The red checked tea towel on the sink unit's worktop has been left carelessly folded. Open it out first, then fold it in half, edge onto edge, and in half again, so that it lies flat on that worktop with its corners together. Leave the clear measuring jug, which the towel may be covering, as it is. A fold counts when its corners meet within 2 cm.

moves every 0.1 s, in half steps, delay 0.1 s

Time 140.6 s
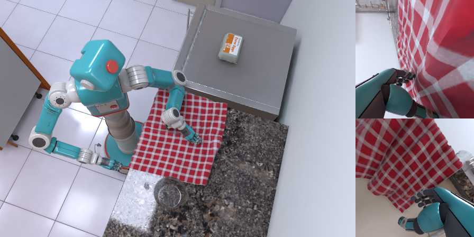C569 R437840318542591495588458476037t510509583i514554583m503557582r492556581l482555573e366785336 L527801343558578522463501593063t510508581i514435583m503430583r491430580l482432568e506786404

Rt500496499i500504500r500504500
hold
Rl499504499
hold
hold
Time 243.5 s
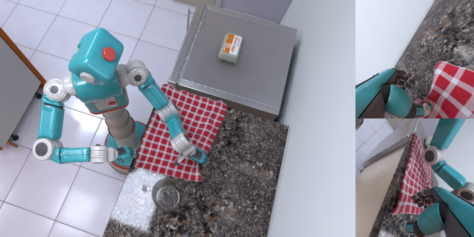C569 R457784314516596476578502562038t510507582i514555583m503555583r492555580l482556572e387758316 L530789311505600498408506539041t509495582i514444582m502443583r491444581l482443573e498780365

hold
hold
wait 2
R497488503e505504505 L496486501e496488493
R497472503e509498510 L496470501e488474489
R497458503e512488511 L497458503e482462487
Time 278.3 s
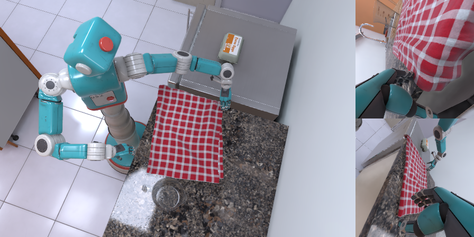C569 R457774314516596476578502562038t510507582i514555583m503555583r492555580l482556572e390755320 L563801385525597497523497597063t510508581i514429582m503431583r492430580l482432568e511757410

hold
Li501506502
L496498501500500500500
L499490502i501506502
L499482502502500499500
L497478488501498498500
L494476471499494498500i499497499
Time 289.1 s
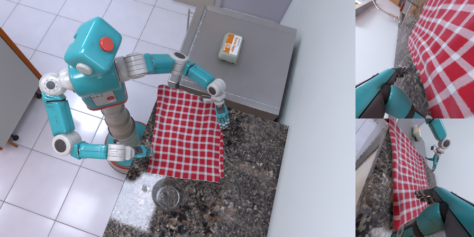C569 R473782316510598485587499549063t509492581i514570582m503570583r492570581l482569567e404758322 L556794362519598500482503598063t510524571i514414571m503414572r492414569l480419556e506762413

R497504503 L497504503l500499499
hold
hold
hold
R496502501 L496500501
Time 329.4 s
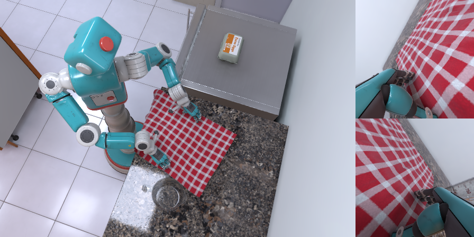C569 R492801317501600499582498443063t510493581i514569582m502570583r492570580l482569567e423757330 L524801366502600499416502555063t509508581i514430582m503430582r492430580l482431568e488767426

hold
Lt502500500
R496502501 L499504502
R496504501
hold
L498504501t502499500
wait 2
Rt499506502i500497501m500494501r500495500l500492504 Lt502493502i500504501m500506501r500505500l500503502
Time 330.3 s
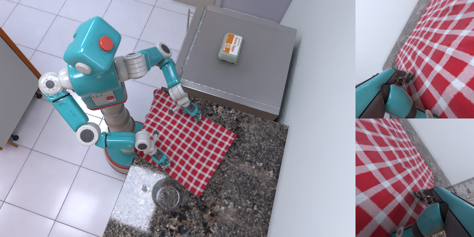C569 R492801317501600499582498443063t510492581i514569582m503570582r492570580l482569567e424757330 L524801366502600499416502555063t509509581i514430582m503430582r492430580l482431568e488767426

R495504504t500509502i500496501l500483505 L497504503t501489502i500505501
R493504504t500509501 L495504504i500506501r500505500l500503502
R491506505t500507500i500496500m500495500r500496500 L491504505i500506500m500506500r500505500l500504502
R493506504i500496500m500495500r500495500l500494500 L491504505i500505500m500505500r500505500l500504502
R493506504t500507500m500495500l500495500 L493504506t501493501i500505500m500505500r500505500l500504502
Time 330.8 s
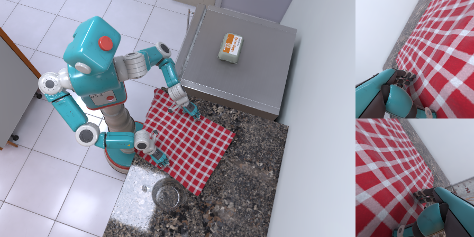C569 R491801317501600499582499443057t510498582i514564583m503565582r492563580l482551572e423757330 L523801366502600499417502555056t509503582i513437583m503436582r492438580l482437570e487767427

R493506504t500507501i500496500m500494501r500496500l500495500 L495504505t501498500i500505500m500506500r500505500l500504502
R491504505t500507501i500496500r500495500l500495500 L493506504i500505500r500505500l500505501
R491506505t500507501i500496500m500494501l500495500 L493504504i500505500m500505500r500505500l500505501
R491506505t500506500i500496500m500495500r500495500l500495500 L491504507i500505500m500505500r500505500l500505500
R491506505i500496500m500495500r500495500l500495500 L491504507i500505500m500505500r500505500l500505500
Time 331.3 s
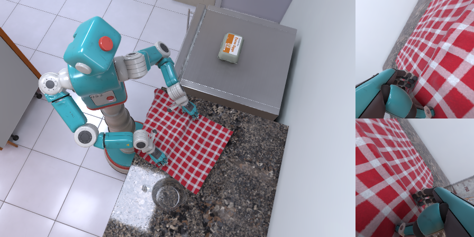C569 R490801318501600499582499443048t510503582i514559583m502561583r492557580l482544572e421758329 L522801367502600499416502555047t509500582i513444583m503442582r492445580l482444572e486767428

R491506505i500496500m500495500r500495500l500495500 L491504507i500505500m500505500r500505500l500504500
R491506507t500505500i500496500m500495500r500495500l500495500 L493504506i500505500m500505500r500505500l500505500
R491506507t500506500i500495500m500495500r500495500l500495500 L493504506i500505500m500505500r500505500l500505500
R491504505t500506500i500495500m500495500r500495500l500495500 L491504507i500505500m500505500r500505500
R491506505t501506500i500495500m500495500r500495500l501495500 L491504507i500505500m500504500r500505500l500505500
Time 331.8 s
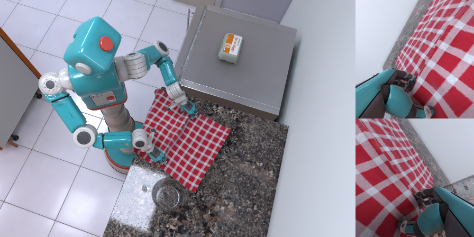C569 R489801319501600499582499443037t509508582i514554583m502556582r492549580l481536572e420758329 L521801368502600499416502555041t509500582i513450583m503449582r492453580l482451572e485766429

R491506505i500495500m500495500r500495500l501495500 L491504507i500505500m500504500r500505500l500505500
R491506505t501505501i500495500m500495501r500495500l501495500 L491504505i500505500m500504500r500505500l500505500
R491504505t501505501i500495500r500495500 L491506505i500505500m500504500r500505500l500505500
R491506505i500495500m500495500r500495500 L491504507i500505500m500504500r500505500l500505500
R491506505t500505500i500494500m500495500r500495500 Li500505500m500504500r500505500l500505500
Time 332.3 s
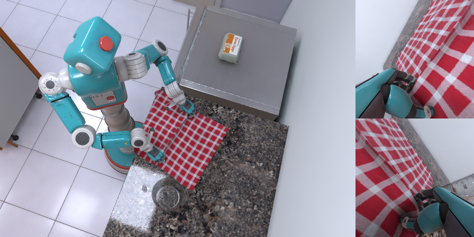C569 R488800320501600499582499443027t510513582i514548583m502551583r492542580l482530572e419759328 L520801369502600499416502555036t509500582i513455583m503454582r492459580l482458572e484766429

R493506504t500506500i500494500m500495500r500495500 L495504504i500505500m500504500r500505500l500505500
Rt500506500i500494500m500495500r500494500 Li500505500m500504501r500505500l500505500
Rt501506500i500493500m500495500r500494500 Li500506500m500504501r500505500l500505500
Rt501507500i500493500m500495500r500494500 L497506503i500506500m500505500r500505500l500505500
R496506501t501507500i500493500m500495500r500494499 Li500506500m500505500r500506500l501505500
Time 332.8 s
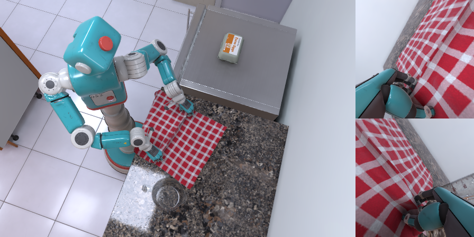C569 R487800320501600499582499443015t509518583i514541584m502545583r492535581l482530572e419759328 L519801369502600498416503555030t510500582i513461583m503459583r492466581l482465572e483766430

R496506501t501508499i500492499m500494500r500494499 Li501506500m500505500
R496506501t501503499i500491498m500494500 Li501507499m500505500
Ri500491498m500494500 Li500507498m500505500
Rm500494500 L496504501m500505500
Rm500495500 Lm500504500
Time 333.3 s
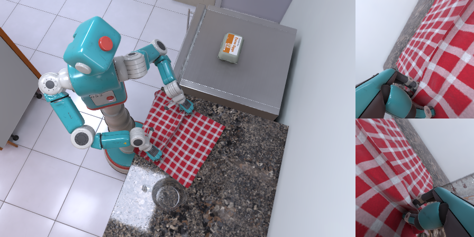C569 R487800320501600499582499443006t509518583i514532583m502535583r492529581l482530572e418759328 L519801369502600499416502555021t509500582i514470582m503468582r492472581l483470572e483766430

Rm500495500 Lm500504501
Rm500494500 L497504503t501482500i499506497m500501499
Rt501511498i499495498m501498499 Lt503466494i498513492m500504496
Rt503526489i497487493m501494496 Lt504455485i496518487m501507494
Rt506537478i496481487m502491493 Lt505459482i497513490m501511495
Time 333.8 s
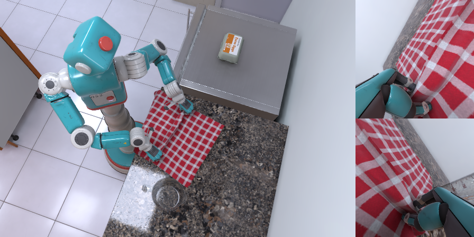C569 R487800320501600499582498443002t509519583i514530582m502531583r492529580l482530572e418759328 L519801369502600499416502555002t510487582i513477578m504473580r492472580l483470572e483766430

Rt507539473i495479485m501490493 Lt505465482m501509496
Rt507538474 Lt505464481
hold
Rm501489494 Lt505463480
hold
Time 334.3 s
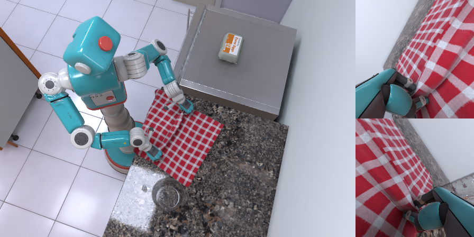C569 R487800320501600499582499443001t510520582i514530582m503531582r491530581l482530572e418759328 L519800369502600499417502555001t510486582i513476579m503475580r492472580l483470572e483766430

Rm501489493
hold
Li497514489
hold
hold
Rt507538474
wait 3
R498504501 L499504502
R498502501 L499502502
R498500501 Lt505463479
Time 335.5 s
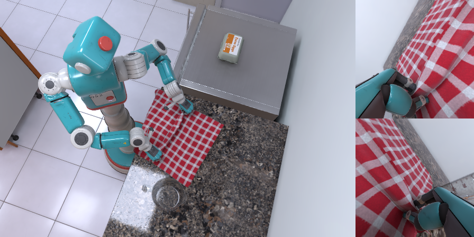C569 R487800320501600499582499443001t510520582i514530582m503531582r491530581l482530572e418759328 L519800369502600499416502555000t511486582i513476579m503475580r492472580l483470572e483766430

L499500502
Ri495479485
R499500502
hold
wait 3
R500488500499500498500 L502488501499502502500
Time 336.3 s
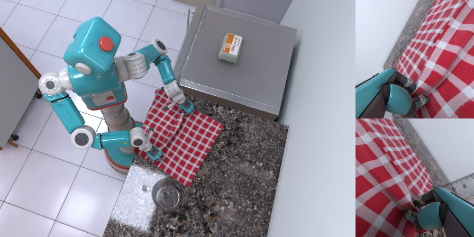C569 R487800320501600499582499443001t510520582i514531582m503531582r491530581l482530572e418759328 L519800369502600499416502555000t511485582i513475579m503475581r492472581l483470572e483766430

R504472499497500497500 L507474502499502504500
R507458496496500495500 L511460501497504505500
R509450495496500493500 L512450499497504505500
R511442495493500491500e507472490 L513442496497504503500
R513438496490500488500e508460485 L515438496e530492489
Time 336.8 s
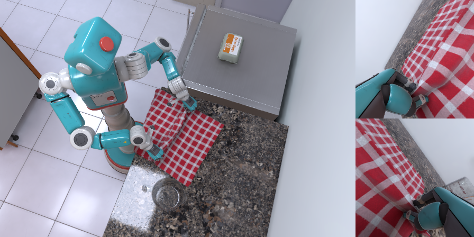C569 R490791319505600497582494443000t510521582i514531582m503531582r491531581l482530572e419756326 L522791369498600497418500557000t511485582i513475580m503475581r492472581l483470572e487763431

R517432493490498486500e508458485 L519430493496502499500e530500481
R519426493489498484500e509456487 L521424492495502495500
R519422493488500480500e509454489 L521422492494500493500
R519422495488500479500e510458493 L521424494495500489500
R521424494486500479500e509456495 L523424491494498485500
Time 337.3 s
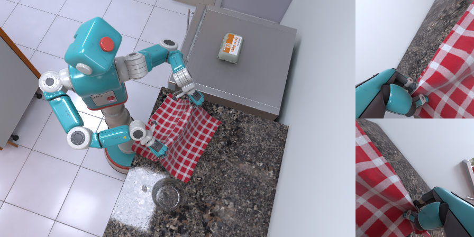C569 R495773317519597487580477445000t510521582i515531582m503531583r491531581l482530572e420745323 L528773367501600493419505558000t511485582i513475580m503475581r492472581l483470572e496760427

R521424494483500478500e508460498 L523424491491498482500
R521424492483500476500e508462500 L523424491490496478500
R523426491482500474500e509458502 L523424491489496476500
R524432491482500472500 L523428491486496473500
R526438490481498470500 L524438491486496473500
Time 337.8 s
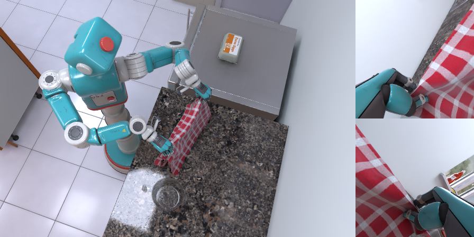C569 R503752313541587472572450451000t510521582i515531582m503532583r491531581l482530572e423733322 L536752363522596484420527554000t511485582i513474580m503475581r492472581l483470572e506755421

R528456488481496468500 L528456488486496473500
R530476487481492468500 L532474487484498473500
R530492487482486468500 L532492487485500477500
R530504487485482469500 L530504489488500480500
R522510490489484476500 L524508491489500484500
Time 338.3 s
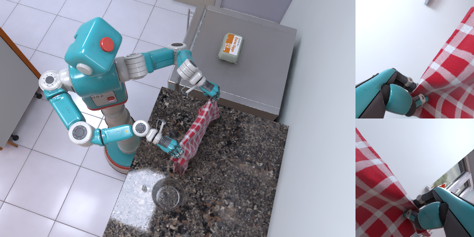C569 R512745310564568465559427465000t510522582i515532583m502532583r491531581l482530572e425737324 L544746360540588473427548548000t511484582i513474580m503475581r492472581l483470572e506755420

R513508494491490484500e512520513 L515506494493500490500
R504504499495494491500 L506502498496500495500
hold
hold
hold
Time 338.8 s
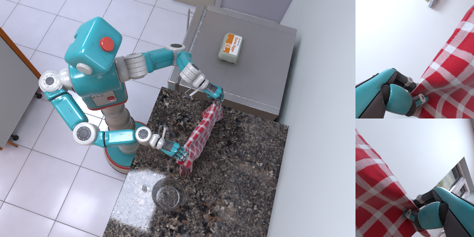C569 R515747308573560466553420473000t510522582i515532583m502532583r491531581l482530572e426742326 L548747358546584470430555546000t511484582i513474580m503475581r492472581l483470572e505757420

hold
hold
R496496501
R494496502
hold
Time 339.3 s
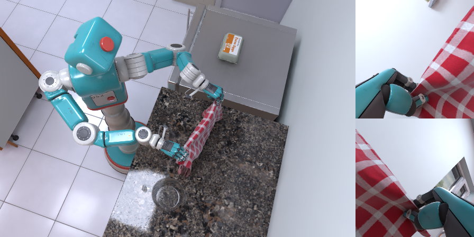C569 R515747308572560466553420472000t510522582i515532583m502532583r491531581l482530572e426742326 L548747358546584470430555546000t511484582i513474580m503475581r492472581l483470572e505757420

hold
hold
R497498503
hold
hold
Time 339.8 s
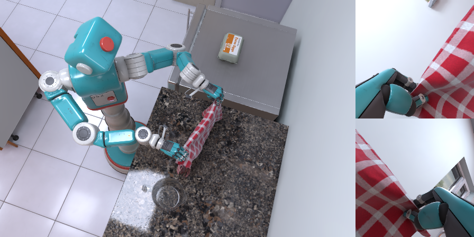C569 R515747308572560466553420472000t510522582i515532583m502532583r491531581l482530572e426742326 L548747358546584470430555546000t511484582i513474580m503475581r492472581l483470572e505757420

hold
hold
hold
hold
hold
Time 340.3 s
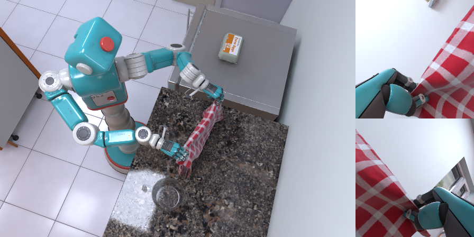C569 R515747308572560466553420472000t510522582i515532583m502532583r491531581l482530572e426742326 L548747358546584470430555546000t511484582i513474580m503475581r492472581l483470572e505757420

hold
hold
hold
hold
hold
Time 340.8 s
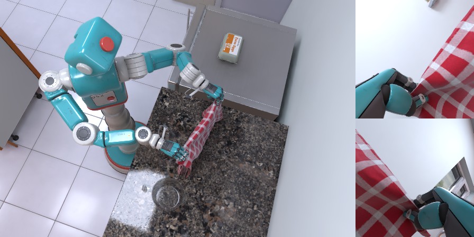C569 R515747308572560466553420472000t510522582i515532583m502532583r491531581l482530572e426742326 L548747358546584470430555546000t511484582i513474580m503475581r492472581l483470572e505757420

hold
hold
hold
hold
R493512504500504500500 L496512507
R489528505499508502500 L495528512499500498500
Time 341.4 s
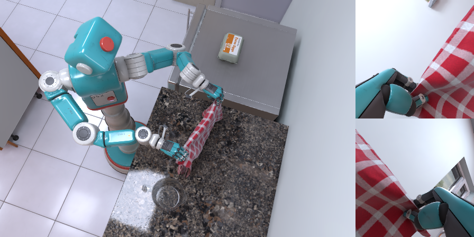C569 R515747308572560466553420472000t510522582i515532583m502532583r491531581l482530572e426742326 L548747359546584470430555546000t511484582i513474580m503475581r492472581l483470572e505757420

R480544510502514506500 L486544516498502501500
R473552516502516508500 L476552519499504502500
R469554521503514510500 L471554523499506502500
R467554522503512510500e488524501 L467554524499506502500e443518527
R467554522505508509500 L467554524497508505500
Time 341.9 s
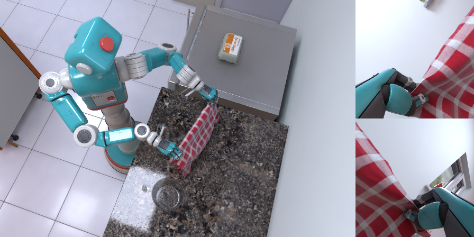C569 R509761312563566458555424464000t510522582i515532583m502532583r491531581l482530572e423751326 L542761363544584467431555548000t511484582i513474580m503475581r492472581l483470572e491764427

R469552521504504507500 L469552521495510504500
R472544518504502505500 L474544518497508503500
R477532513503500503500 L479534514497506503500
R486518508 L486518510
R495506504501500502500
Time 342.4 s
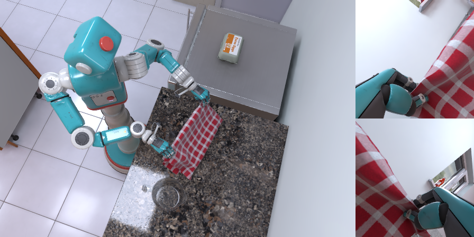C569 R503771316559569459557428461000t510522582i515532583m502532583r491531581l482530572e419756327 L537771367539584462433554550000t511484582i513474580m503475581r492472581l483470572e480766431

hold
hold
hold
hold
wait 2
R499486498499498498500 L504486499501500498500
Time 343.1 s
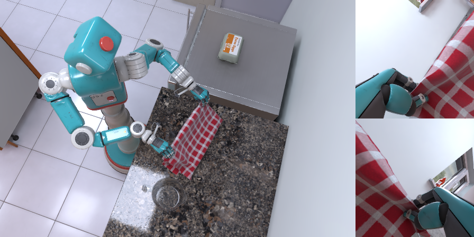C569 R503772316559570459558429461000t510522582i515532583m502532583r491531581l482530572e419756327 L537771367539584462433554550000t511484582i513474580m503475581r492472581l483470572e479766431

R503470495499498496500 L509472495
R508456491496496495500 L516456491503498497500
R512446490496494495500e509466489 L524446489505498495500
R513444488496496495500 L527444486
R513446488496498495500 L526446482503500497500
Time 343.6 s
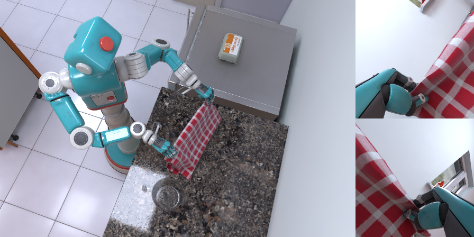C569 R506761313563567460556426464000t510522582i515532583m502532583r491531581l482530572e421750325 L542761365542584465434555551000t511484582i513473580m503475581r492472581l483470572e490762429

R511452488498500492500 L527452480504502499500
R511458488498502492500 L529458479504506501500
R511462488498502494500 L529462477504506501500
R511466488496502495500 L529464477502506501500
R509470487498500494500e518478503 L530468475503508503500
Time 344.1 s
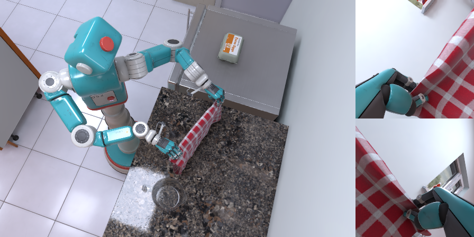C569 R511750310566563458552422465000t510522582i515532583m502532583r491531581l482530572e424745325 L550750358540585466436552556000t511484582i513473580m503475581r492472581l483470572e504754423

R509476489498498494500e513476502 L532474472505510505500
R509484489498496494500e514482504 L532482472505510505500
R509490489498494494500e512490507 L530488473505510505500
R506494492498494494500e512496507 L526494476505510505500
R502496493499494496500 L522496481505510503500
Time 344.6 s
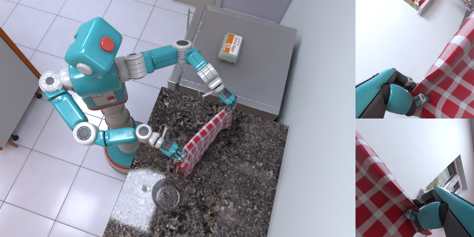C569 R514747307570559460549419468000t510522582i515533583m502532583r491531581l482530572e426741326 L559747351532589467439546564000t511484582i513473580m503475581r492472581l483470572e512746416

R499498496 L512498490502506501500
Rt506536474
hold
hold
L497498503
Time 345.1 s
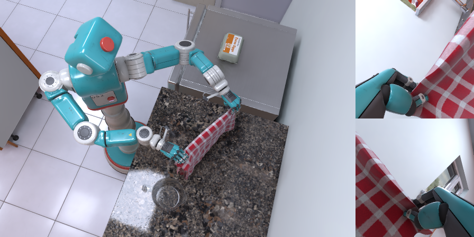C569 R515747306571558461550419469000t510522582i515533583m502532583r491531581l482530572e427741326 L561746349531589467440545566000t512484582i513473580m503475581r492472581l483470572e514745415

hold
hold
hold
hold
hold
